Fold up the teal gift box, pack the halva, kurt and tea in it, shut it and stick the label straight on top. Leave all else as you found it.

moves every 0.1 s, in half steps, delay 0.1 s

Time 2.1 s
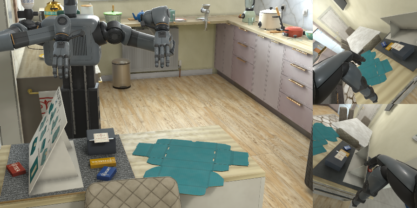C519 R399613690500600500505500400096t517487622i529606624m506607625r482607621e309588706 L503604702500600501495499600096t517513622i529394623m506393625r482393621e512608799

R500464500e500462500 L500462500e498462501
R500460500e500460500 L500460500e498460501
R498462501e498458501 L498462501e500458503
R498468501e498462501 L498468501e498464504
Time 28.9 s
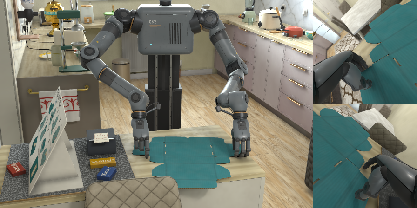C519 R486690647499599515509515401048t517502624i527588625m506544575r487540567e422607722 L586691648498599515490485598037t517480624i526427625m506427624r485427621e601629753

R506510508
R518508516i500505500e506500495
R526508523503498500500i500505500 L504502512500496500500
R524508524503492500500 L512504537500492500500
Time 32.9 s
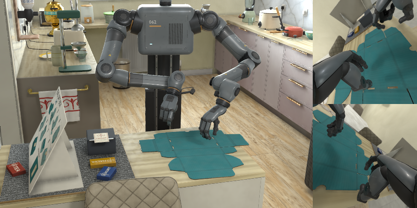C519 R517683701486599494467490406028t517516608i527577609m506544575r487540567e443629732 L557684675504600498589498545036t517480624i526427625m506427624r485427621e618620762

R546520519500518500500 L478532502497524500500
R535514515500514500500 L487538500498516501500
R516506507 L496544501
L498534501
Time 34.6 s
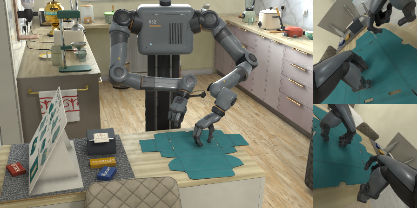C519 R524687704484599496458489410028t517516608i527577609m506544575r487540567e453632735 L554691674502600495594500533035t517479623i526430624m506427624r485427621e614622759

R502530496e504500499
R502536496 Li501490502
R502534496 Li501489502
R502530496
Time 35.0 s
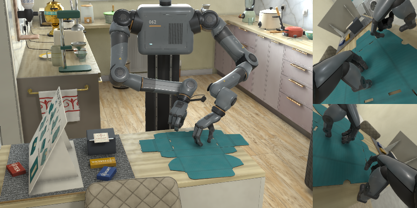C519 R524693704484599496458489410028t517516608i527577609m506544575r487540567e454633735 L554691674501600495594500533034t517479623i526430624m506427624r485427621e614622759

R501524494 Li501488502
R501514489
R503506482 L503524503i501487501
R502506478 Lt500501500
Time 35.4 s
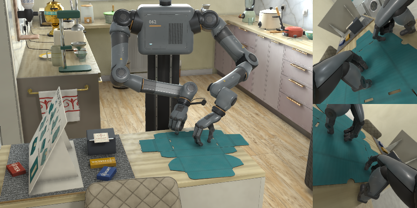C519 R525695703485599496458489410028t516516607i527577609m506544575r487540567e455633736 L554691674501600494594500533034t517478623i526429625m506427624r485427621e614622759

R501506476 Li501487501
Li501487501
Rt503501500 Lt499502501i501486502
Rt504501500
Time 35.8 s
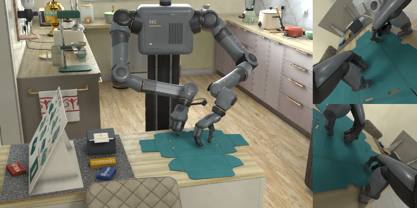C519 R525695701485599496458490410029t515515608i527577609m506544575r487540567e455633735 L554691674502600494594500534035t517479624i526428625m506427624r485427621e614622759

hold
Rt505502500 Lt499502500
R499504486
R499502486t505502500 Lt500502500i501486501
R499498486496502501500t506502500 Lt500501500i501485501
R500494487494502502500t506503499 Lt501500500
R500490487493502503500
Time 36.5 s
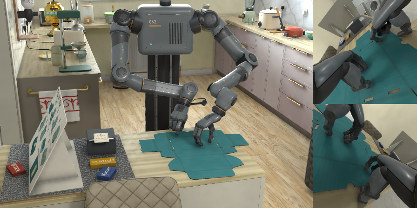C519 R525694701483598494458487410030t517514609i527577609m506544575r487540567e455632735 L554691674502600494594500534036t516480624i526428625m506427624r485427621e615622759

R502484486493502503500 Lt501499500
R505472481488502504500t505504498
R506462475483502504500e510488484 Li501485501
R508460468483500501500t506505497e506484479
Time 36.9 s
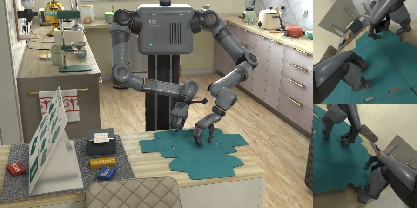C519 R525689699481597485459478412028t520516608i527577609m506544575r487540567e457631733 L554691674502600494594500534037t517480624i526426625m506427624r485427621e614622759

R505466468490500500500t500501499
R504470466492498499500t496498500
R503476462489496499500
R500484459486492498500t497498501 Lt499500499
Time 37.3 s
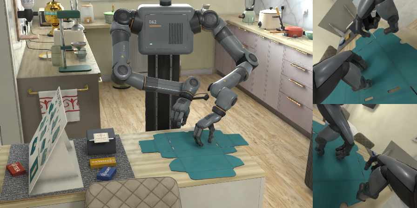C519 R526681690482595475461470413028t518516607i527577609m506544575r487540567e457628730 L554691674502600495594500533036t517479624i526426625m506427624r485427621e615622759

R498492456485488497500 Li501487501
R494498454483486498500
R489504455482488499500e486484483 Li501488501
R488512456481494502500e497488487 Lt500500501
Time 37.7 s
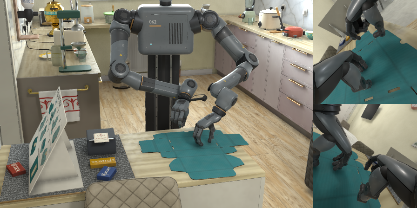C519 R525680682485592463468460414028t517516608i527577609m506544575r487540567e454625726 L554691674501600495594501533036t516479623i526426625m506427624r485427621e615622759

R487518459483498504500e505494493
R490524462487500503500
R489528468493500503500
R491520479 Lt501501500
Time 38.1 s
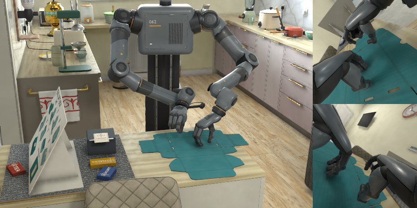C519 R523685674483587453470450419028t517516608i527577609m506544575r487540567e455624725 L554691674502600495594500533036t516479624i526426625m506427624r485427621e614622759

hold
Li501488502
hold
Li501488502
Li501488501
hold
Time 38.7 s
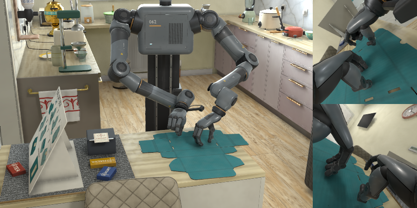C519 R522685673482587453470450419028t517516608i527577609m506544575r487540567e455624725 L554691674501600494594501533036t517480624i526427625m506427624r485427621e615622759

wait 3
R499504496
hold
Li501488500
hold
hold
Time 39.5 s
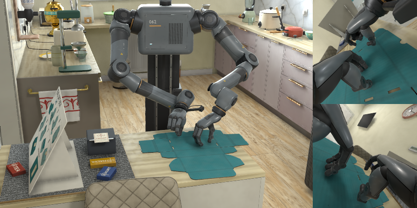C519 R522686673482587453470450419028t517516608i527577609m506544575r487540567e455625726 L554691674502600495594500534037t517480624i526426624m506427624r485427621e615622759

R502466524512504498500 Lt499500500
R503434554523508497500e478494495
R504446572530508496500e484502503
R504474579536510497500e495516517
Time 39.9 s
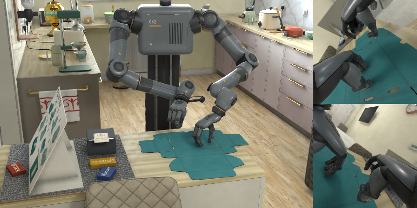C519 R523676686483594470465466413028t517516608i527577609m506544575r487540567e451624726 L554691674502600495594500534037t517480624i526426624m506427624r485427621e614622759

R504498582539512497500e503526529 Li501490502
R504516579536510497500e506530533
R505552557527506499500e508528532
R504576533517504499500e510522528
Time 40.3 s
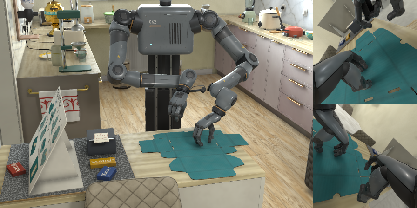C519 R524681702484598492459486410028t517516608i527577609m506544575r487540567e452630732 L554691674502600494594500534036t516480624i526427625m506427624r485427621e615622759

R500556513
R500520500
R500504497
hold
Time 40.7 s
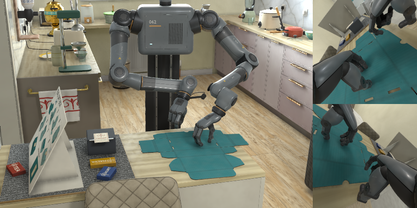C519 R524688704484599495458489410028t517516608i527577609m506544575r487540567e453632734 L554691674501600495594501534036t516480624i526427625m506427624r485427621e615622759

R499504496 Lt501500500
R498514494
R497524493502498499500
R495528491
R495528491500498500500
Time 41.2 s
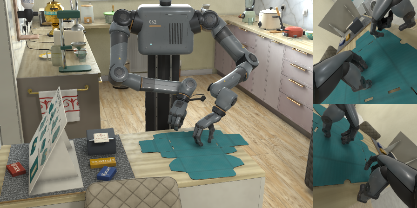C519 R523692703485599495459489410028t517516608i527577609m506544575r487540567e453632735 L554691674501600495594501533036t517480624i526427625m506427624r485427621e615622759

R497526493
R499522496
R501514489
R502510483
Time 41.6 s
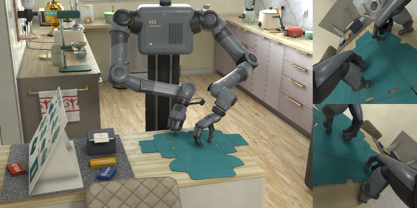C519 R523695702485599495459489409028t516516607i527577609m506544575r487540567e453633736 L554691674501600494594501534036t517480624i526426625m506427624r485427621e614622759

R502510478
R501510476t502500500 Li501490501
Rt503499500
R497508487
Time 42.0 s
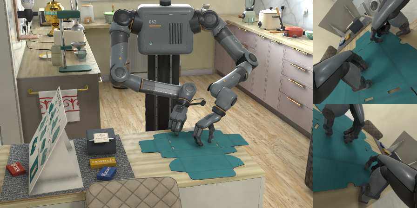C519 R524696700485599496460490409029t514515607i527577609m506544575r487540567e454632735 L554691674501600494594501534037t517480624i526426625m506427624r485427621e614622759

Rt505500500
Rt506500500
hold
R497506487t506501500
R499504486t507501500
R500500484497502503500e507494492
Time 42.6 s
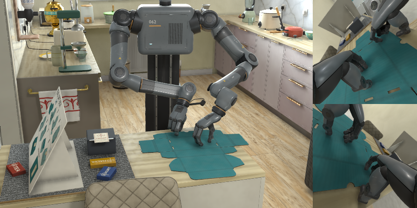C519 R524695700485599496460490409029t516514608i527577609m506544575r487540567e453632735 L554691674502600494594501534036t517480624i526427625m506427624r485427621e614622759

R502494483493502503500t506502500
R502490483493502503500 Li501491501
R505486483493502503500t506504499
R505474478487502503500t507505498
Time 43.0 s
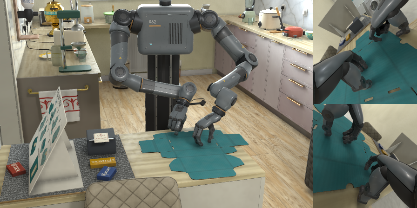C519 R523694700483598492461486409031t516513610i527577609m506544575r487540567e454631734 L554691674502600494594501534036t517480624i526427625m506427624r485427621e614622759

R506462472483502504500t507505497 Lt499500500
R510458464483502501500t508507496
R510464464487502500500t503504497
R506470467489500499500t496499500
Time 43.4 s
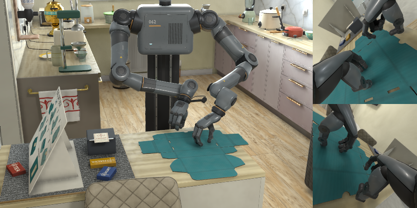C519 R525685693481596480461474412025t523518606i527577609m506544575r487540567e456629731 L554691674501600495594501534037t517480623i526425625m506427624r485427621e614622759

R504476463489496499500e498484478
R500484459487492497500t496497501e490480478 Li501493501
R498490456485488497500e482482481 Li501494501
R495498455483486498500e482484484
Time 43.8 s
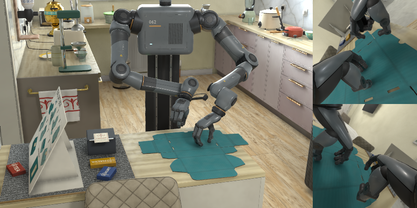C519 R525680685484594470466466412028t518516608i527577609m506544575r487540567e454626727 L554691674501600494594501534037t517480623i526425625m506427624r485427621e614622759

R492504455482488499500e487488487
R492512458481494502500e498492491 Li500495502
R490518459483498504500
R488526463487500503500
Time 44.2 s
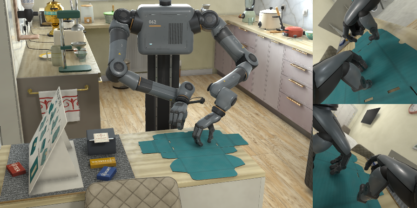C519 R524682677485589457471455416028t518515608i527577609m506544575r487540567e453624725 L553691674501600494594501534037t517480624i526426625m506427624r485427621e614622759

R489528468493500503500
R494520479
hold
Li501494500
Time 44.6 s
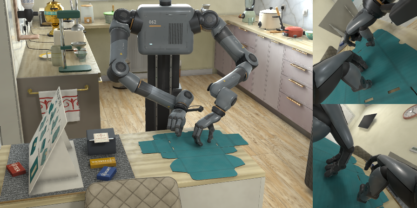C519 R522686671483587453472450418028t518515608i527577609m506544575r487540567e454624725 L553691674501600494594501534036t516480624i526427626m506427624r485427621e614622759

hold
hold
hold
R501470517509502498500
R501442540519506498500e478492492 Lt501500500i500495501
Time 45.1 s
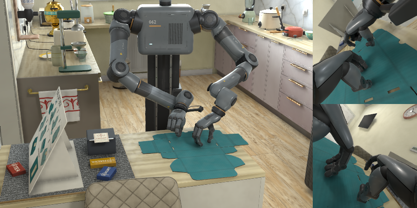C519 R522681675484589457470454416028t518515608i527577609m506544575r487540567e453624725 L553691674501600495594501534037t516480623i526426625m506427624r485427621e614622759

R501448556524508498500e483496498
R502468563527508499500e492508509 Li500496501
R503486567529508497500e497516518
R503502567530508499500e502522522
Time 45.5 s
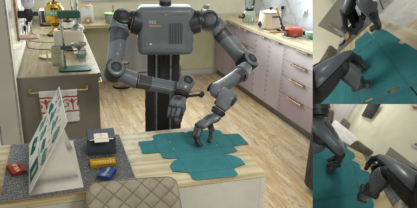C519 R522675688484595474465470411028t518515608i527577609m506544575r487540567e450625726 L553691674501600494594501534037t517480623i526426625m506427624r485427621e614622759

R501514566530508499500e506524526
R503526562527508499500e505524529
R504552540519506498500e509522527
R502570519510504500500e508516519
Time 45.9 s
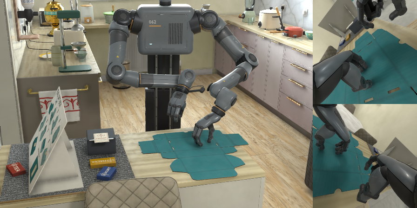C519 R523684702485599494460488409028t518515608i527577609m506544575r487540567e451630732 L553691674501600494594501534037t517480623i526426625m506427624r485427621e614622759

R501550504e504508512 Li500497501
hold
hold
hold
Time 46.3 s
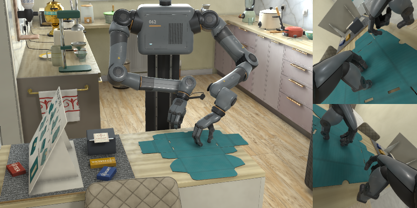C519 R523688703484599495459489409028t518515608i527577609m506544575r487540567e452631734 L553691674501600494594501534037t517480623i526426625m506427624r485427621e614622759

hold
Lt501499500
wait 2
R499512496500498500500
R498524491
R497530490500498500500 Li500497501
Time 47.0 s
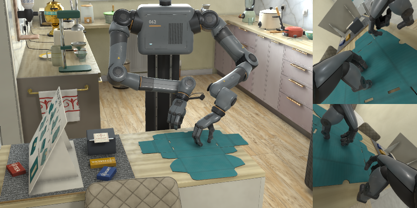C519 R523690702484599495460489409028t518515608i527577609m506544575r487540567e452631734 L553691674501600494594501534037t517480623i526426625m506427624r485427621e614622759

R498530491502496499500
R498526494
R499522496 Li500498501
R502514490
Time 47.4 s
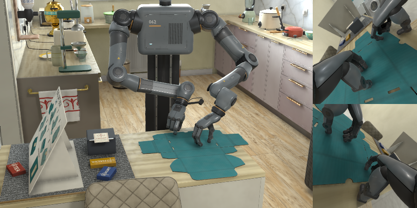C519 R522695701485599495462490408028t517516607i527577609m506544575r487540567e452632735 L553691674501600494594501534037t517480623i526426625m506427624r485427621e614622759

R503508482
R502508478 Lt500499500
R504508479
R502508483
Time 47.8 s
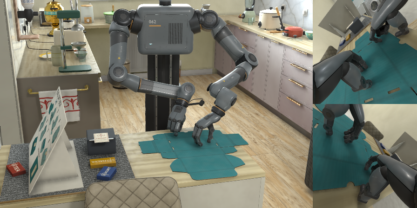C519 R523695699486599496462490408029t515515608i527577609m506544575r487540567e452631734 L553691674501600494594501534036t517480624i526427625m506427624r485427621e614622759

hold
R498508488t504501500 Li500498501
Rt505501500
Rt506502500 Lt500501500
R498504488
R499502486t507502500
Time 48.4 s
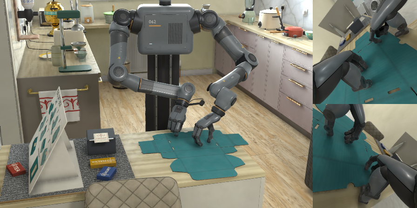C519 R523695699486599496462490408029t515515608i527577609m506544575r487540567e452631734 L553691674501600494594501534036t517480623i526427625m506427624r485427621e614622759

R500498484495502504500
R502492483493502503500
R503490482493504503500t506504499
R505486481491504502500e511492488
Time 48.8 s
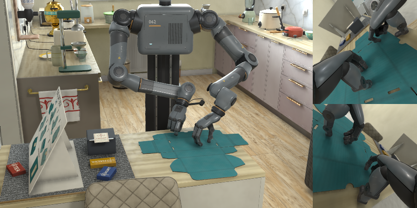C519 R523694698483598493463487408031t516513610i527577609m506544575r487540567e453631734 L553691674501600494594501534036t517480623i526427625m506427624r485427621e614622759

R506474475487502503500t507506497
R508462468483502504500
R510460464484502503500t507507496
R511462463487502500500t504504497
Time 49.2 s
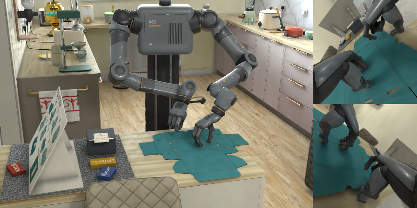C519 R524686692481596481463475410025t522518607i527577609m506544575r487540567e454629730 L553691674501600494594501534036t517480623i526428625m506427624r485427621e614622759

R509470467489500499500t497499500
R507474464487496497500t495497501
R501482460487492497500 Li500497501
R499490457485488497500
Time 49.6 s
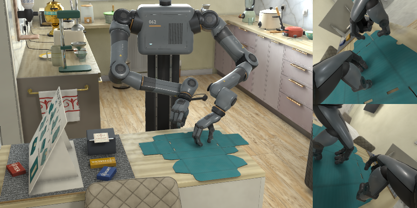C519 R525681684484594471466468412028t518516607i527577609m506544575r487540567e454626727 L553691674501600494594501534036t517480623i526427625m506427624r485427621e614622759

R496498457482486497500e484482480
R495504458480488498500e488482482
R492512458481494502500 Lt499499500
R490518459483498504500 Li500496500
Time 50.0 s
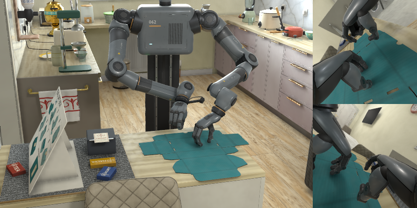C519 R524681676486590458472456414028t518516607i527577609m506544575r487540567e452623724 L553691674501600494594501534036t517480623i526428625m506427624r485427621e614622759

R490524462487500503500
R492526468493500503500
R495518481 Lt500501500
R498506491 Li500497501
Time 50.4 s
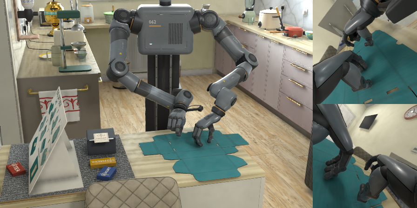C519 R522685669484586452473450418028t518516607i527577609m506544575r487540567e454623724 L553691674502600494594500534036t517479623i526426624m506427624r485427621e614622759

R500502497
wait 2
Li500497502
R500496500 Lt501501501
R499470518509502498500
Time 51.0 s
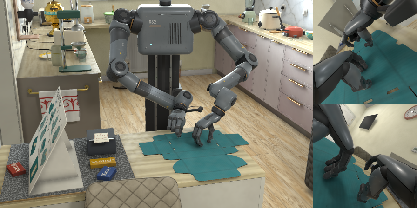C519 R522685670484587452473450418028t518516607i527577609m506544575r487540567e453623724 L553691674501600494594501534036t517480623i526427625m506427624r485427621e614622759

R501446540517504499500e478490492
R501450556524506498500e482496497
R500468564527508499500e489508509
R501488568530510499500e497516518 Lt500500499
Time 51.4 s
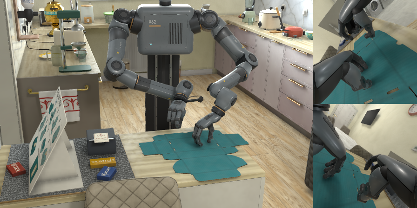C519 R522675682485593468469465412028t518516607i527577609m506544575r487540567e449623724 L553691674501600494594501534036t517480624i526427625m506427624r485427621e614622759

R501502568531510501500e502520522
R501514568530508499500e504524525
R502526563527508499500 Li500495500
R501552540520506499500
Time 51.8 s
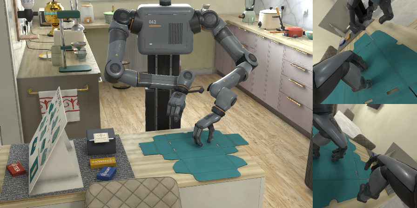C519 R522678699485598490463485408028t518516607i527577609m506544575r487540567e449628730 L553691674501600494594501534036t517480623i526427625m506427624r485427621e614622759

R502570519510502500500
R499550506
hold
R500502497 Lt500500501
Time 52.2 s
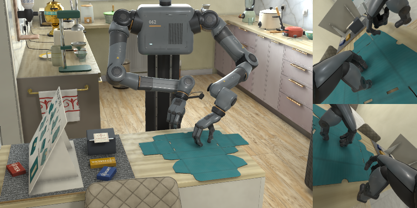C519 R522688702485599494462489408028t518516607i527577609m506544575r487540567e450631733 L553691674501600494594501534036t517480623i526426624m506427624r485427621e614622759

hold
R500504497 L505522509i500497502
R498518491500496500500 L510510510
R497530487501494502500e497496493 L514498512
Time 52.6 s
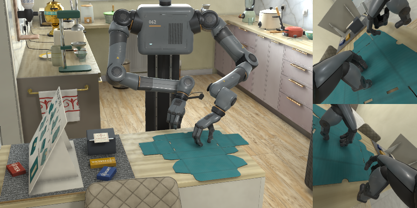C519 R522689701485599494463489408028t518516607i527577609m506544575r487540567e450631733 L554691674502600495594500534037t517479624i526424625m506427624r485427621e615622759

R498522491 L510486510
R500506497500498500500 L506476501500498497500i500502500
L500482487499492498500i500503499
L497498477500486500500i500503499
